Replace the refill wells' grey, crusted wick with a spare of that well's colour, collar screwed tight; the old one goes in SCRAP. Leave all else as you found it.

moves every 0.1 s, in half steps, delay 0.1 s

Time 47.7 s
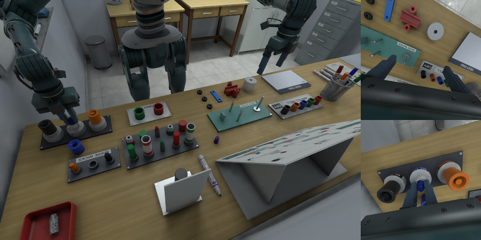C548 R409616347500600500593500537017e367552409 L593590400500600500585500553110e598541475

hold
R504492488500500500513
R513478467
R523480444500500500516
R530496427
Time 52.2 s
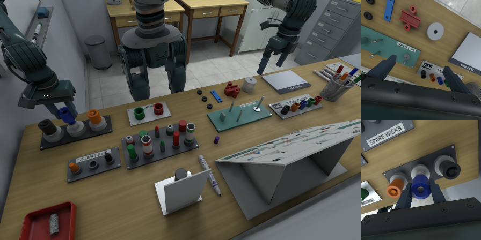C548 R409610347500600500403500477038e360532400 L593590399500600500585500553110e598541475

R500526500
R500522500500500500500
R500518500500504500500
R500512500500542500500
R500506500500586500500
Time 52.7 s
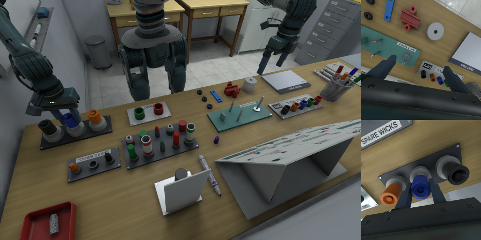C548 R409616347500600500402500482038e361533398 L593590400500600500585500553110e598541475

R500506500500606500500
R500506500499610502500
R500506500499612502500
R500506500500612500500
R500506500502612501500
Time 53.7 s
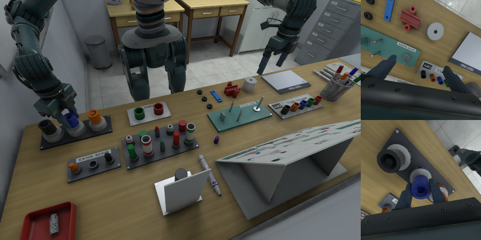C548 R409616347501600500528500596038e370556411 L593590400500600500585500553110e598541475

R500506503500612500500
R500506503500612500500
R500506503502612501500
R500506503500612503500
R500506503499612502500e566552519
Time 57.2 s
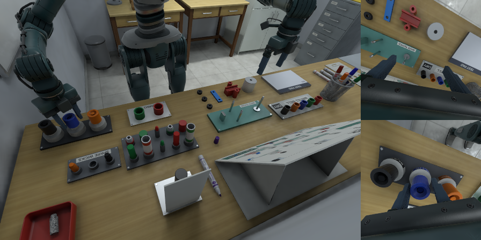C548 R409617347500600500550500586048e374562414 L593590399500600500585500553110e598541475

R500500500500392497500
R500498500500392497500
R500500500500392500500e480458477
R498500499500392500500
R499500502501398498500
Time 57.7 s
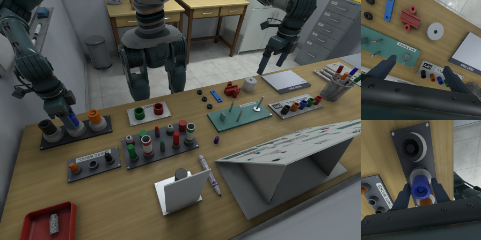C548 R409617347500600500452500588048e365548407 L593590399500600500585500553110e598541475

R500500500500434500500
R500500500500474500500
hold
R500500500500502500460
R500500500500502500460
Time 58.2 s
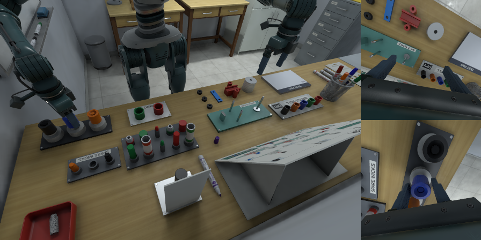C548 R409617347500600501421500562048e363542403 L593590399500600500585500553110e598541475

R500500500500500500460
R500500500500500500490
R500500500500506500490
R500500500500542500490
R500500500500584500500
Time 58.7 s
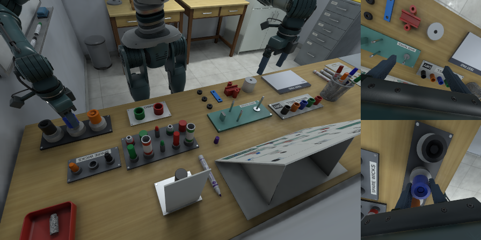C548 R409617347500600501425500567038e363542403 L593590399500600500585500553110e598541475

R500500500499606502500
R500500500499610502500
R500500500499610502500e528554529
R500500500499610502500
R499500502499610502500
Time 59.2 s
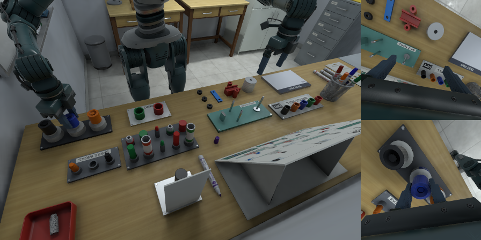C548 R409617347501600500515500599038e368554410 L593590399500600500585500553110e598541475

R499500502499610502500
R500500503499610502500
R500500503499610502500
R500500503499610502500
R500500503499610502500e559550518
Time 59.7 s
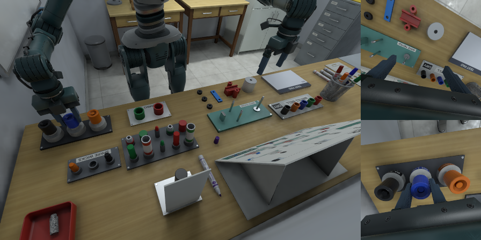C548 R409617347501600500589499546038e379568416 L593590399500600500585500553110e598541475

R500500503500610503500
R502500504500610503500
R503500502500610503500
R503500502500610503500
R503500502500610503500
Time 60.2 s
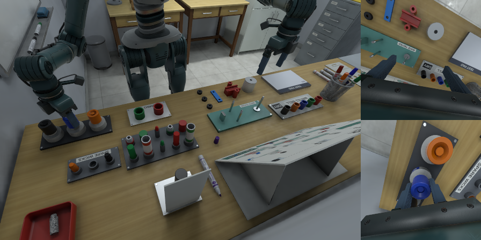C548 R409617347501600499584499446038e396580419 L593590399500600500585500553110e598541475

R503500502500610503500
R503500502500610503500
R504500501502608501500
R504500501502608501500
R504500501502610501500
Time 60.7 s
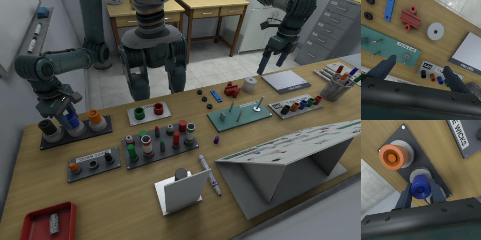C548 R409617347500600500486499401038e417587418 L593589399500600500585500553110e598541475

R504500501500610500500e573502481
R504500501500604500500
R504500501500568500500
R506500499500526500500
hold
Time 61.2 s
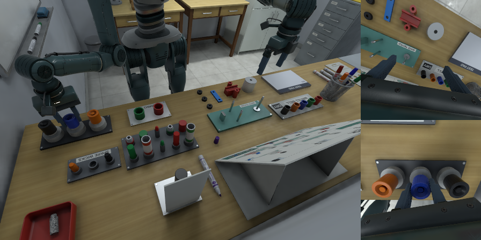C548 R409617347500600500417500444038e435587413 L593590399500600500585500553110e598541475

hold
R504500501500498500510
hold
hold
hold
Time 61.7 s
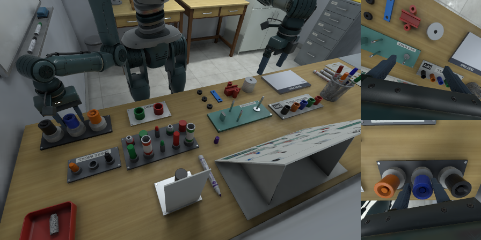C548 R410617347500600500417500444048e436587413 L593590400500600500585500553110e598541475

R497500498500478500500
R500500497500434500500
R500500500500402500500e430502521
R497500500500392500500
R498500499501390498500
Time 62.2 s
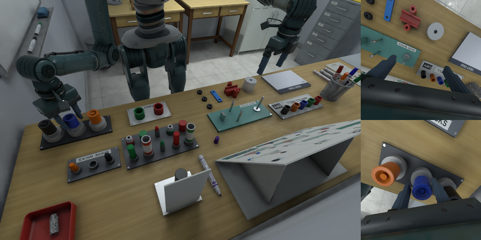C548 R409617347499600500448500415048e428588416 L593590399500600500585500553110e598541475

R500500500501390498500
R500500500501392498500e419484513
R500498500500392497500
R500500500500390497500
R500500500501390498500
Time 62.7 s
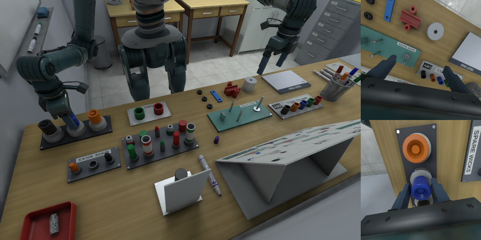C548 R409617347500600500557500418048e406584420 L593590399500600500585500553110e598541475

R500500500501390498500
R498500499501392498500
R498500499500392497500
R500500500500390497500
R500500500500390500500
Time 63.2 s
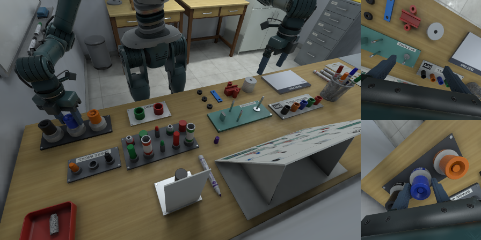C548 R409617347500600500600500508048e387574418 L593590399500600500585500553110e598541475

R500498500500392500500
R500498500501392498500
R500500500501390498500
R500500500501390498500
R498500499501390498500
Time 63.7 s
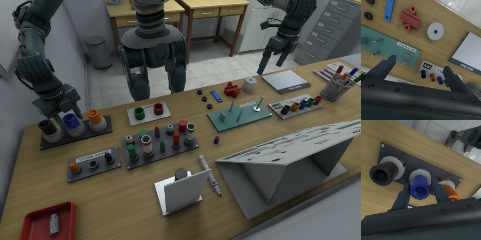C548 R409617347500600500544500590048e373561413 L593590399500600500585500553110e598541475

R498500499498390499500
R500500500498390499500e476454479
R500498500501410498500
R500500500501454498500
R500500500500488500500
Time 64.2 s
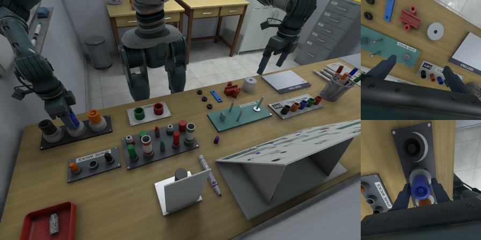C548 R409617347500600500458500591048e365547406 L593590399500600500585500553110e598541475

hold
R500500500500502500460
R500500500500502500460
R500500500500500500460
R499500502500500500490
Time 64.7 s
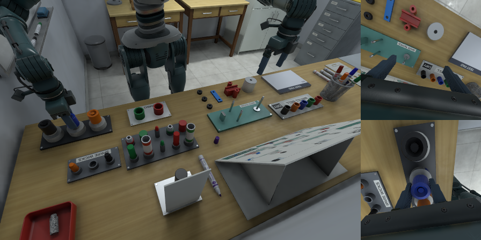C548 R409617347501600500454500589038e365547406 L593590399500600500585500553110e598541475

R500500500500522500490
R500500500499566502490
R500500500499598502500
R499500502500608500500
R499500502500610500500e533554529
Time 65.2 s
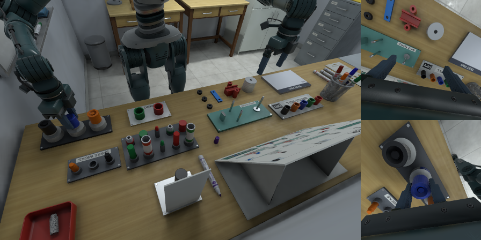C548 R409617347501600500494500600038e367552409 L593590399500600500585500553110e598541475

R499500502500610503500
R499500502500610503500
R500500503499610502500
R500500503499610502500
R500500503500610503500
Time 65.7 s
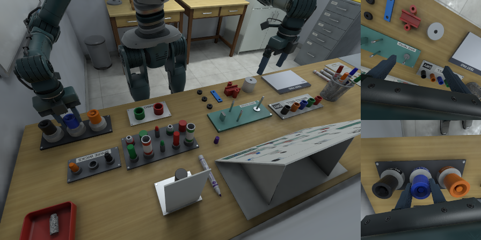C548 R409618346501600499589500546038e377566416 L593590399500600500585500553110e598541475

R500500503502610501500
R502500504499610502500
R502500504500610503500
R502500504502610501500
R503500502500610503500
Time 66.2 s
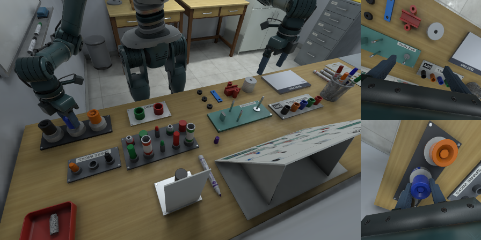C548 R409618346500600499584499446038e393578419 L593590399500600500585500553110e598541475

R503500502500610503500
R505500504502610501500
R505500504502610501500
R506500502502608501500
R506500502502608501500
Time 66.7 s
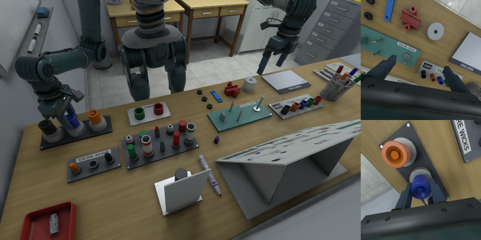C548 R409618347500600499495499400038e414586419 L593590399500600500585500553110e598541475

R504500501502610501500
R504500501502610501500
R506500499500588500500
R506500499500544500500
R506500499500512500500
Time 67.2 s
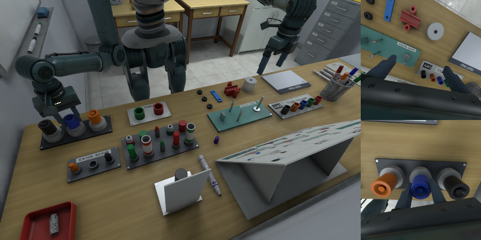C548 R409618347500600500420500440038e435587414 L593590399500600500585500553110e598541475

hold
hold
R506500499500498500510
hold
hold
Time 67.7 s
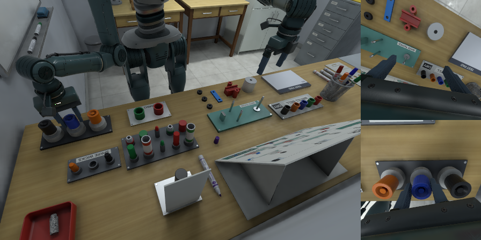C548 R409618347500600500417500444047e436587413 L593590399500600500585500553110e598541475

hold
R498500499500478500500e478502506
R498498499500436500500
R497500500500404500500
R499500502501394498500e424498519
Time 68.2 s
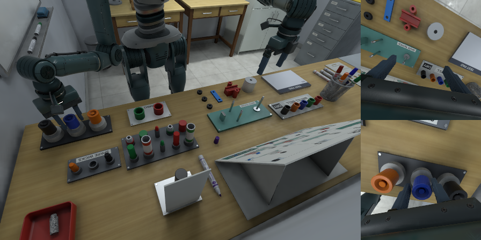C548 R409618347499600500439500421048e431588415 L593590399500600500585500553110e598541475

R500500500501394498500
R500500500501394498500
R500500500500394497500
R498500499500394497500
R498500499500392500500e421474504
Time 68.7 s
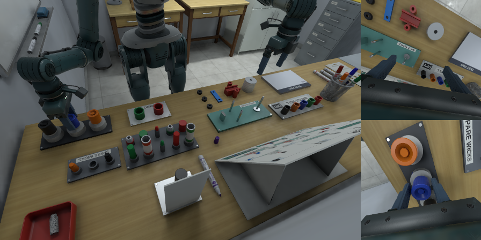C548 R409618347500600500535500406048e411585419 L593590399500600500585500553110e598541475

R500500500500392500500
R500500500501394498500
R500500500501394498500
R500500500501394498500
R500500500501394498500
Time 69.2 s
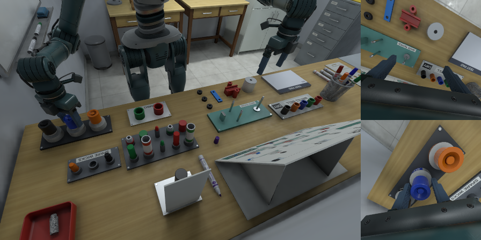C548 R409618347499600500598501481048e391577419 L593590399500600500585500553110e598541475

R500500500501392498500
R500500500501392498500
R500498500500394497500
R498498499500394497500
R500500500501392498500
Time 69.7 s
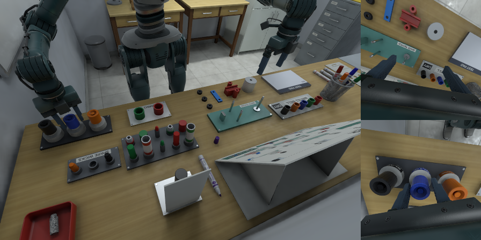C548 R409618347501600500568500574048e376564415 L593590399500600500585500553110e598541475

R500500500500392500500
R498500499500394500500
R500500500501394498500e476456476
R500500500501414498500
R500500500500456500500
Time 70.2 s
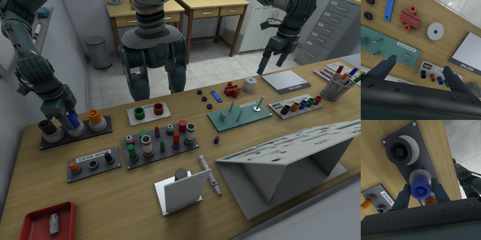C548 R409618347500600500474500597048e366550408 L593590399500600500585500553110e598541475

hold
hold
R500500500500500500460
R500500500500500500460
R500500500500500500460
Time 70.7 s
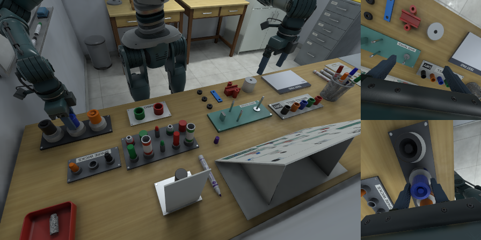C548 R409618347500600500463500593040e365548406 L593590399500600500585500553110e598541475

R499500502500500500490
R499500502500520500490
R500500500500562500490
R500500500500592500500
R499500502500600500500
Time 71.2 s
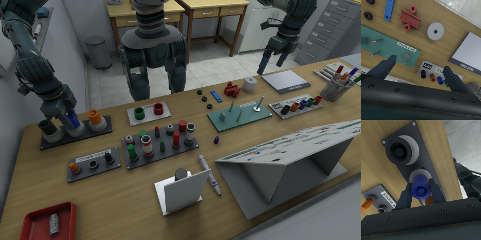C548 R409618347501600500493500600038e366551408 L593590399500600500585500553110e598541475

R499500502499602502500
R499500502499604502500e537552527
R499500502499604502500
R500500503499604502500
R500500503500602503500
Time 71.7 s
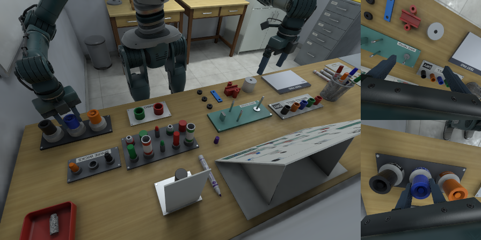C548 R409618346501600500579500562038e375564415 L593590399500600500585500553110e598541475

R500500503500602503500
R500500503500602503500
R502500504500602503500
R502500504500602503500
R502500504500602503500
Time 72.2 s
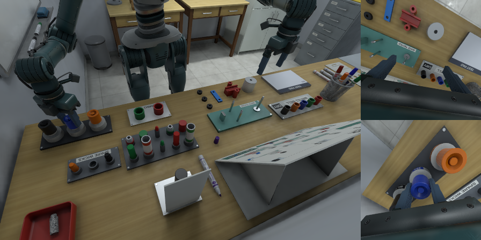C548 R409618346501600499595499470038e389576419 L593590399500600500585500553110e598541475

R502500504500602503500
R505500504500604503500
R505500504502604501500
R505500504502602501500
R506500502502602501500
